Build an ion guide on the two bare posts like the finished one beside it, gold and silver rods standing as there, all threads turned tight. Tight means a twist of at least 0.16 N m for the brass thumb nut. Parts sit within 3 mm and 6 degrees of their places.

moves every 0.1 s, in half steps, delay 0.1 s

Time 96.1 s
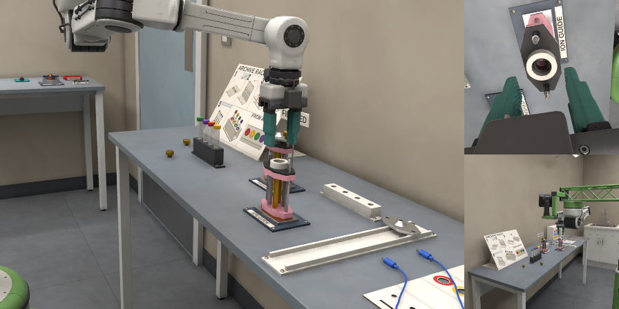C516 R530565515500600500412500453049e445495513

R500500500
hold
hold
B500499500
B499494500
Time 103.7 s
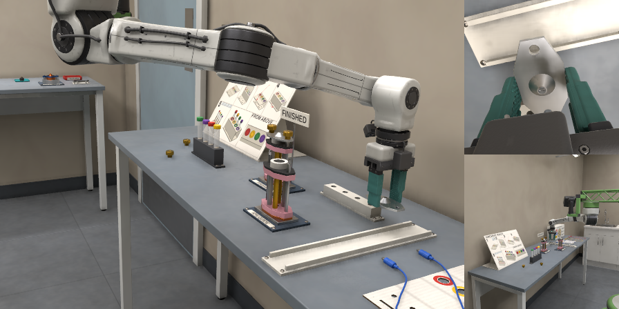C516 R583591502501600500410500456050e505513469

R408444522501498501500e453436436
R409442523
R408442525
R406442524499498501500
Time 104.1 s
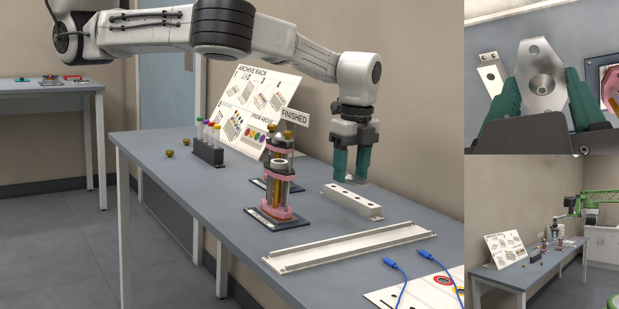C516 R563580507501600500410501456050e496501457

R406444524
R409444523501498501500e459448471
R409444523501498501500
R411450525
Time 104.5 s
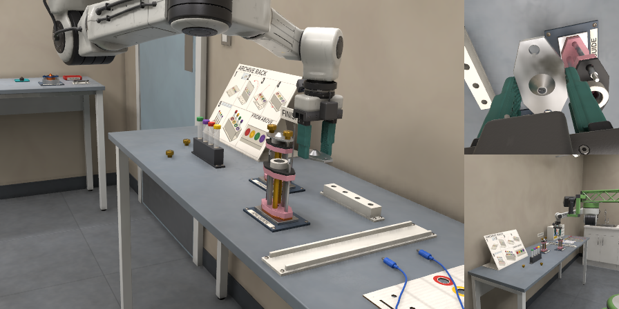C516 R544568512500600500411500454050e487491450

R414466525
R433492518501498501500
R461520511
R485532505
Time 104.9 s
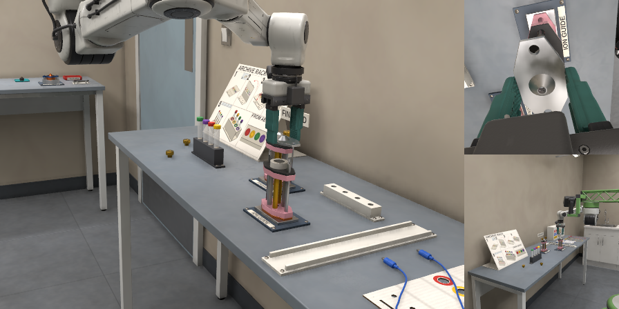C516 R530566515500600500412500453050e482488446

R497524503e506508503
R500512500
hold
hold
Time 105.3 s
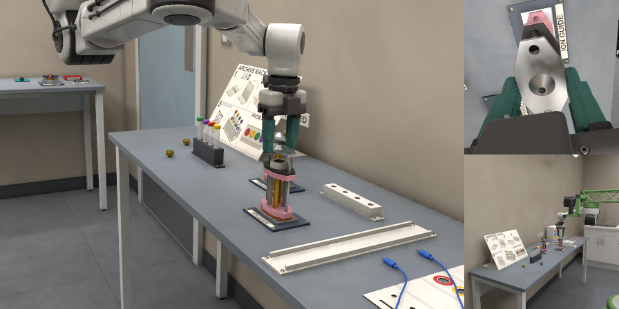C516 R530570515500600500412500453050e482490446

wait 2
R501502499
R501508496
R501510496
R500510497
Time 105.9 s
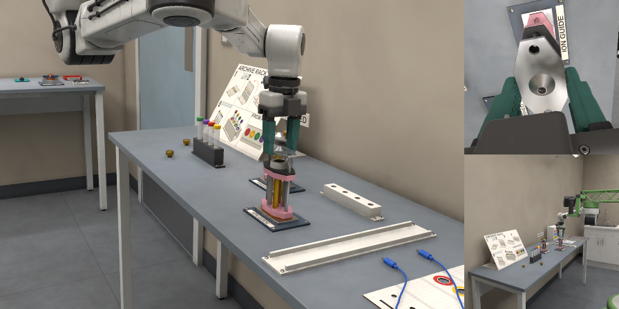C516 R530571515500600500412500453050e482491446

R500510500
R499510501
R500510500
R500510500
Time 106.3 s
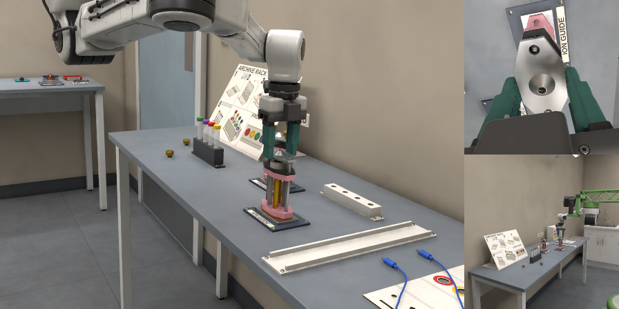C516 R530574515500600500412500453050e483492446

R500510500
R499508501
hold
hold
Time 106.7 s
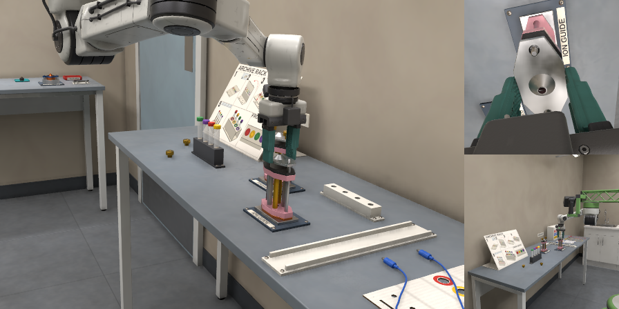C516 R530576515500600500412500453050e483494446

R500498500500500500510
R500500500
hold
hold
hold
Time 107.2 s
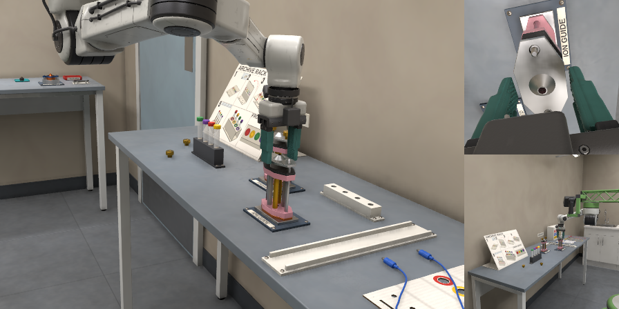C516 R530576515500600500412500453060e483494446

hold
R497474503500498500500
R492454515500494500482
R481458545500484500500e515470522
R469480577500474500500e536482538
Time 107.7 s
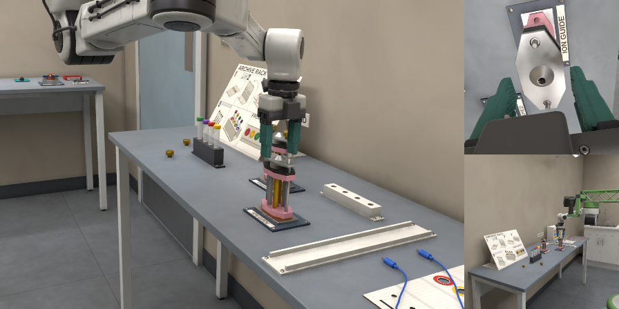C516 R529570517500600500413500450060e484489448

R461500597500468500500e552498550
R459514600500466500500e558508555
R457520601500464500500
R456520600500464500500
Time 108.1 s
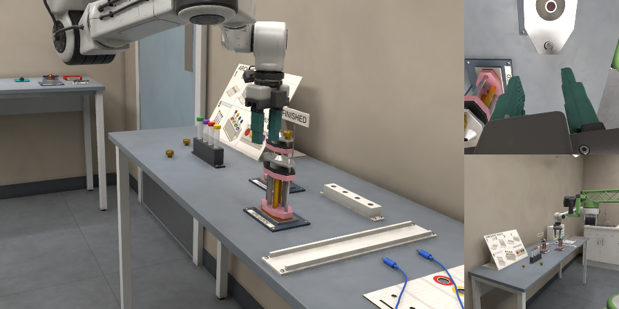C516 R521571537500600500427500432042e496490460

R454520599500464500500
R453520597500466500500
R450520595500466500500e553520588
R447520595501464501500e547518591
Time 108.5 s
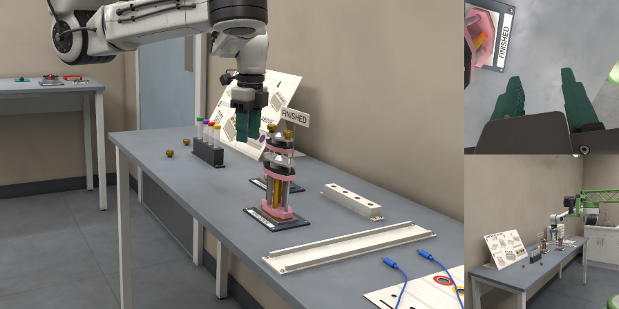C516 R511575558500600500447500415042e508495477

R444520592501464501500e542520594
R441522590500464500500e537522603
R437520588501466499500e530518605
R435520587501466499500
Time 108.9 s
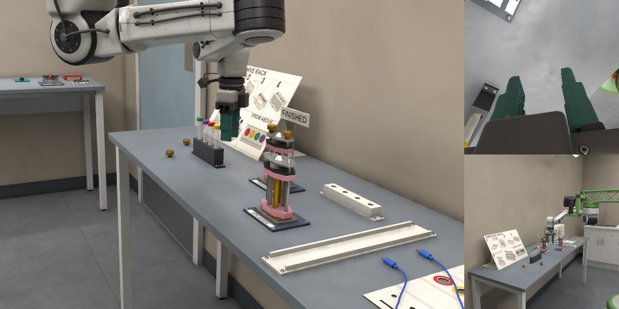C516 R499580577500600499471499404042e516499498

R434520586501466501500
R432520584501464501500
R431520583500464500500e505520609
R431520583500466500500e496518612
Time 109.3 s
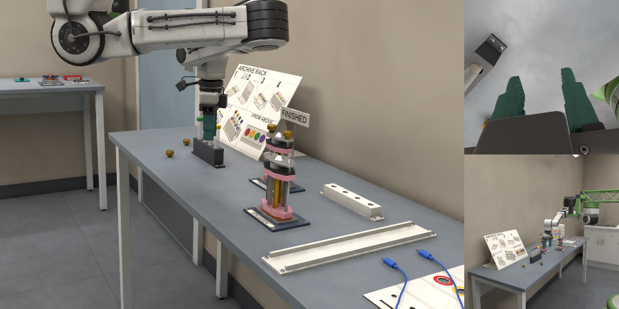C516 R484584595500600500497500400042e518504522

R432520584500466500500e488520613
R431520583500464500500e482522607
R431518583501464501500e475522603
R431518583503466500500e469518601
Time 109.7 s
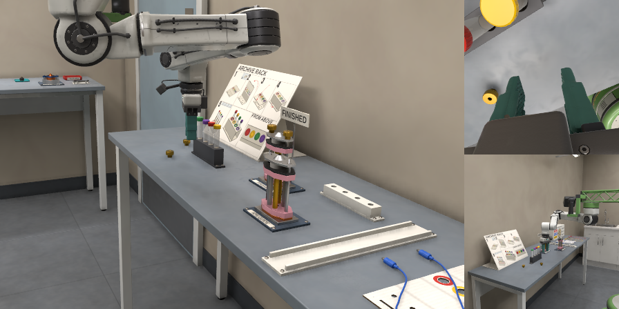C516 R470589612500600499522499403042e514509545

R434520580501468499500
R440524573500470500500
R459532549500478500500
R477536525501488501500
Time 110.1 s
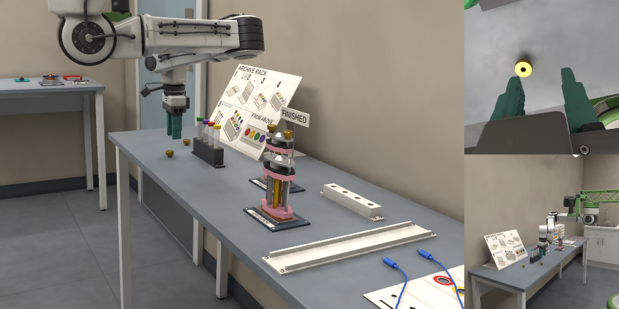C516 R456593628500600499544499410042e506514563

R491530510
R497520503
hold
hold
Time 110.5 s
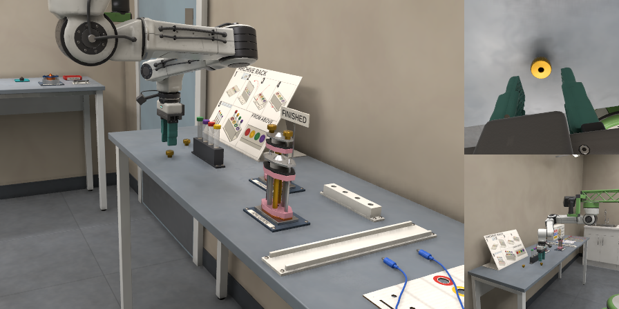C516 R454599630500600500547500412042e505518564

hold
R500500500
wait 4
R500516500e499504501
R501532501e496514504
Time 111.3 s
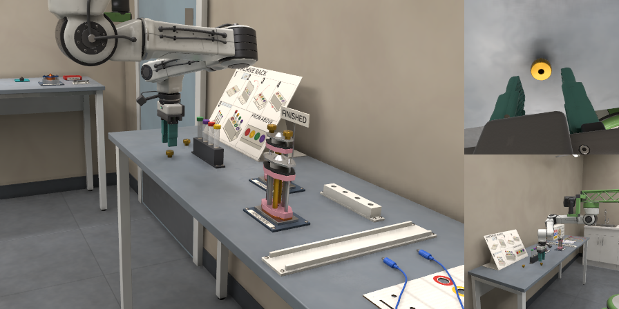C516 R455599631500600500547500412042e505518564

R501538501e495520506
R500532500500500500460
R500520500500500500460
R500510500500500500460
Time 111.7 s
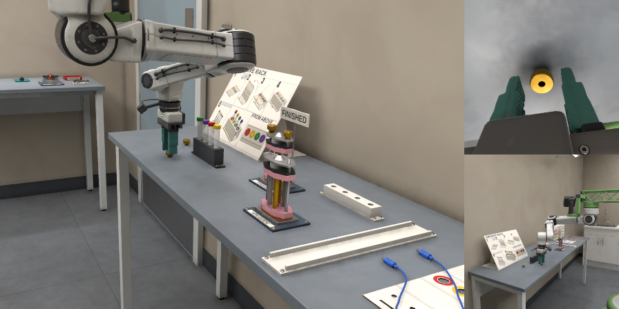C516 R455607631500600500547500412042e504522565

R500504500
R500500500500500500462
hold
hold
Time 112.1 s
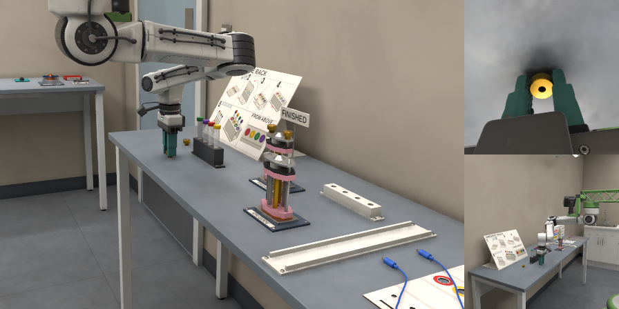C516 R455608631500600500547500412024e504522565

hold
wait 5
R501476496501498499500
R508452488501496499500
R529444464500484500500e527452457
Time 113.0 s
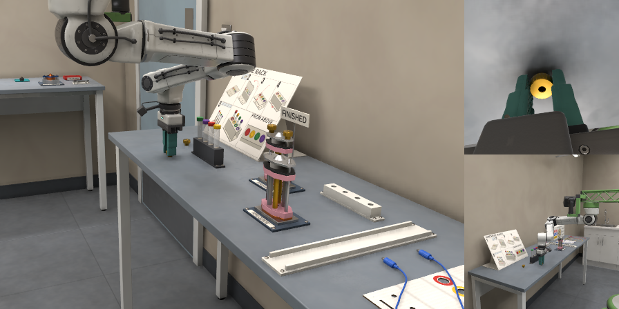C516 R455604630500600501548500412024e505519564

R552454436499472501500e537452431
R564460420500464500500
R566466417500462500500
R566470417499462499500e530458401
